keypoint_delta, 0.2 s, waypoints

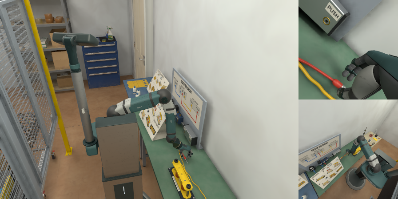R 278 1199 1128, 6 99 -8, 99 -5 13, 26, tips 15 26 124, 24 67 125, 7 67 125. Base. Camera 1234, 0 52 86, 100 0 0

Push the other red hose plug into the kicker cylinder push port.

R503517500500499501491501500t500500500i500500500m500501500 B500500500
